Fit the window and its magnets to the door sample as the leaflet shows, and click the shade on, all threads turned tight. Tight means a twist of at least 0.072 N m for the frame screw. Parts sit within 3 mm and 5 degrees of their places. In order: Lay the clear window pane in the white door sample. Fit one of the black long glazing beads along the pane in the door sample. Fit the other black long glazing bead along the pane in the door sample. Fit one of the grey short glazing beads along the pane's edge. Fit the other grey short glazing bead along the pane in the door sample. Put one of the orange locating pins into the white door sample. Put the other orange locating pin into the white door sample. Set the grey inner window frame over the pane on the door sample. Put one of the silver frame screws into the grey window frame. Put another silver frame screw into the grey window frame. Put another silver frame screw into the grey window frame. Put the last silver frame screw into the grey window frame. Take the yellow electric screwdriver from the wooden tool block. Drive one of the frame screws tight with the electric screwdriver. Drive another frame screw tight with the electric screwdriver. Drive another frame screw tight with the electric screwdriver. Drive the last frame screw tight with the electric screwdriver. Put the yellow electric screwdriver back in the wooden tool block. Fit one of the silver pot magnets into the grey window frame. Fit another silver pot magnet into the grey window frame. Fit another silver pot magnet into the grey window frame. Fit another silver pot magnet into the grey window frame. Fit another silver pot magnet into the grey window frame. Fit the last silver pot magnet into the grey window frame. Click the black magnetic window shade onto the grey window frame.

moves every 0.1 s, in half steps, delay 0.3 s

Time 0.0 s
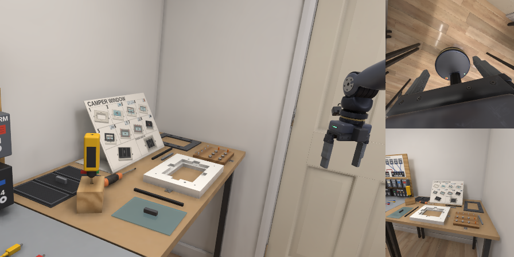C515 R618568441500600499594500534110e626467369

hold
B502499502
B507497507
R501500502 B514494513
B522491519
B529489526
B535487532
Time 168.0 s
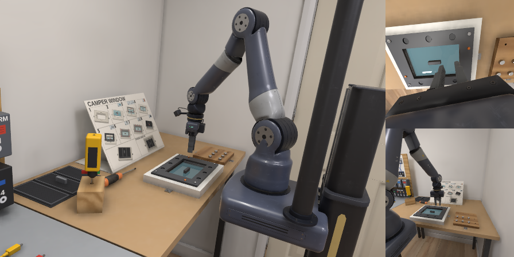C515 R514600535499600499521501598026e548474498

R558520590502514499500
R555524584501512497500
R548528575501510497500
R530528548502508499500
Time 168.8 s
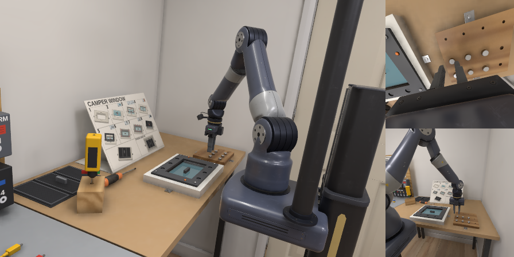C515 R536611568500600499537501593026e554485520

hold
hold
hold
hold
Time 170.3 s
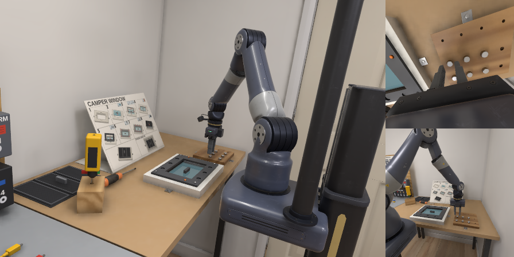C515 R536613568500600499538501593026e553486521

hold
R502500499
R502500499500500500474
hold
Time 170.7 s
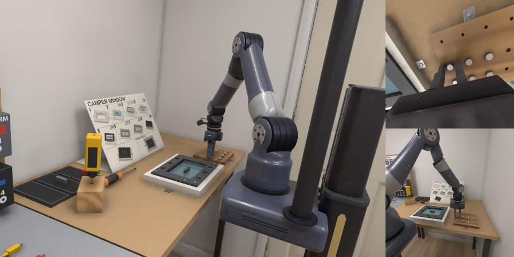C515 R536617568500600499539501592026e552488523

hold
hold
hold
hold
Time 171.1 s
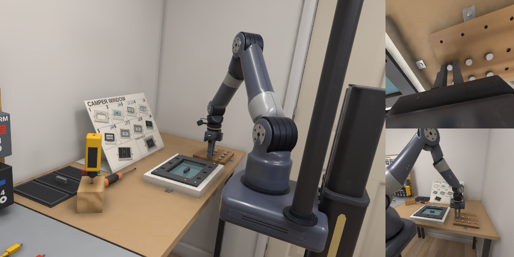C515 R536617568500600499539501592014e552488523

R500486500
R501472497
R501460493
R499456485
R498464459
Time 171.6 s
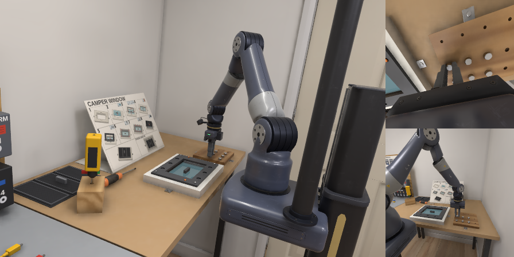C515 R536614568500600499539501592014e553487522

R496476428
R495486409
R495494400
R493498396
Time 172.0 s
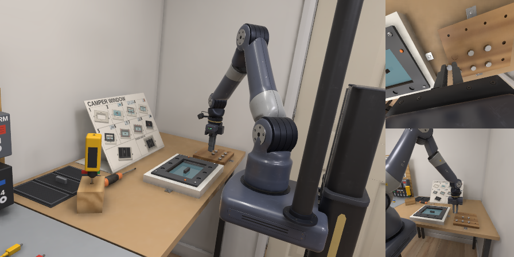C515 R536607561500600499539501592014e554482516

R494500398
R495506404
R496514419
R496518446
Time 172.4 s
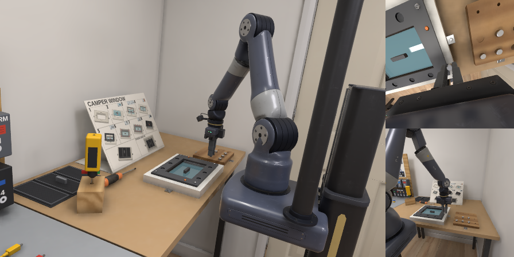C515 R534606540501600499539500592014e554475504

R498518474
R499512489
R501502497
hold
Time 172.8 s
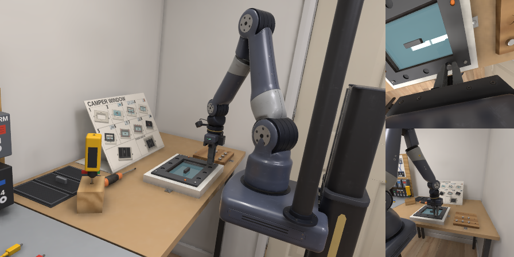C515 R533609525501600499539500592014e552472497

hold
hold
hold
R500500500
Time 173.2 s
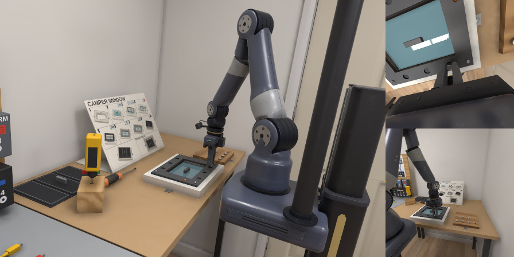C515 R533610524501600499539501592014e551473498

R501502502
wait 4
R502502499501498497500
R502506499
R500510500
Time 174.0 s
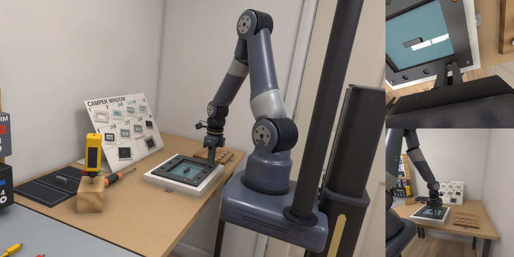C515 R533610524501600499539501592014e551473498

R500510500
R502510499
R502508499
hold
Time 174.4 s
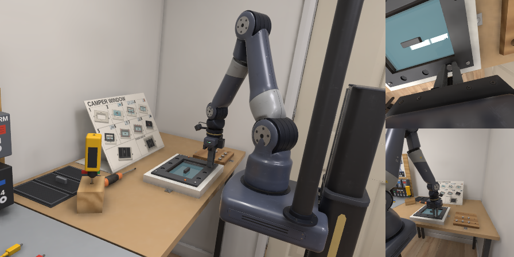C515 R533612524502600499538500593014e550474499

hold
R500500500
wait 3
R500500500500500500512
hold
hold
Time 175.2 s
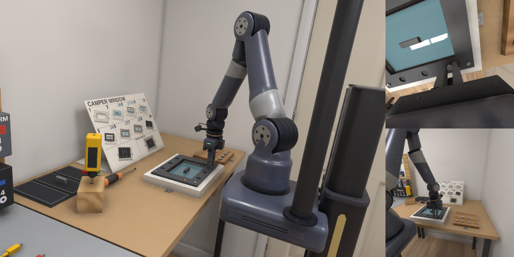C515 R533613524502600499538500593014e549475500

hold
R502496499
R502486499
R501480502
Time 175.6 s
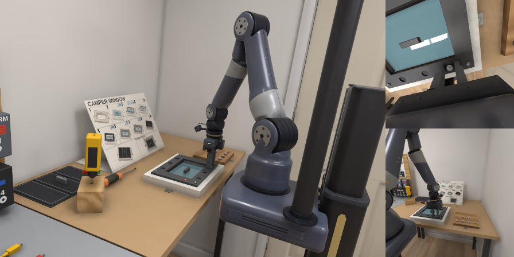C515 R533613524502600499538500593026e549475500

R504480507
R508486521
R516490541
R524496562
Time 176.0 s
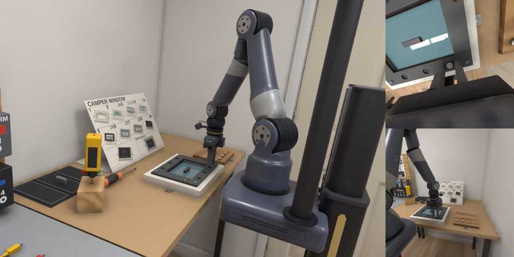C515 R533610525502600499538500593026e551473498

R531498581
R534498592501500502500
R535500594
R534504592
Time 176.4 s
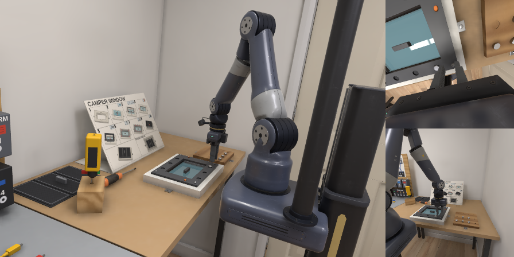C515 R537608535502600499538500593026e554473501

R529508582
R524512566
R515516539
R506516517
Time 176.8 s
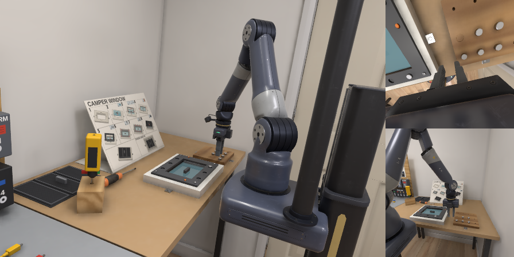C515 R545608555500600499538501593026e558478511

hold
hold
hold
R502500499
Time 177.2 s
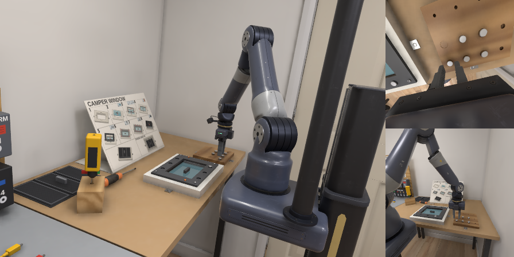C515 R547612563500600499538501593026e559482518

R502504499
R499512498498502501500
R499520498
R500522500
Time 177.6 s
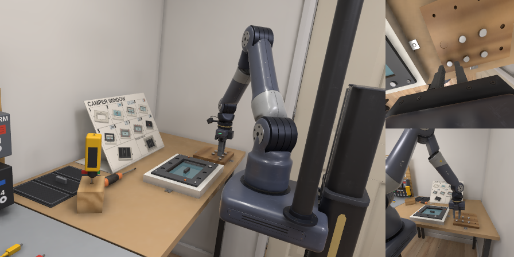C515 R548612563501600499538500593026e559482518

R502518499
hold
hold
R499498498500500500474
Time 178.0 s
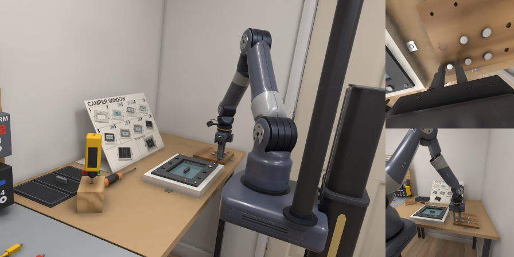C515 R547616563500600498539501592026e559485521

hold
R500500500
hold
hold
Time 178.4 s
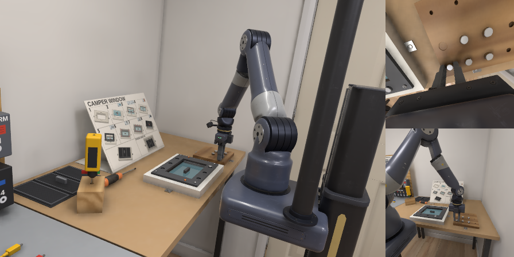C515 R548617563500600498539502592016e558485522

hold
R500486500
R499472498
R498460492
R496456482
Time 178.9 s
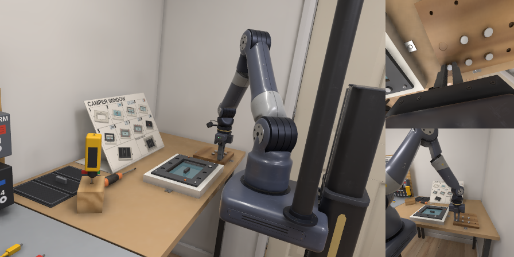C515 R548617563500600498539502592014e558485522

R485464456
R473476431
R465486410
R463496402500500500500
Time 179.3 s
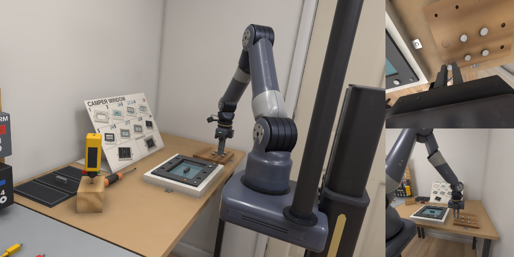C515 R547609561500600498539501592014e559481516

R463500398
R464500400
R464500400
R463502402
